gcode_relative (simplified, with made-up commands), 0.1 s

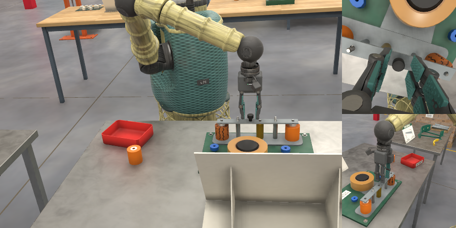R 742 24 113, 0 -1 -100, -39 -92 1, 37. Camera 1928 -448 754, -89 14 -44, 20 97 -10

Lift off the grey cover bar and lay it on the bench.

G91 G1 X0.0 Y0.0 Z-1.3 A0.0 B0.1 C0.5 S0.0
